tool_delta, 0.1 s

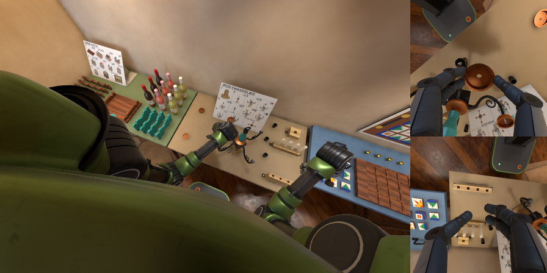R 509 687 128, -3 100 1, -98 -3 18, 22, tips 0 -20 146, 12 19 146, -12 19 146. L 82 809 356, 1 100 -2, -46 3 89, 47, tips 0 34 145, 12 -30 147, -12 -30 146. Base. Camera 1828, 0 91 42, 100 0 0

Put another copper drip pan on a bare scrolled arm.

R500500500500500500501t500499500i500500500m500500500 L486458490501500500485t500487497i500511498m500510498 B500500500
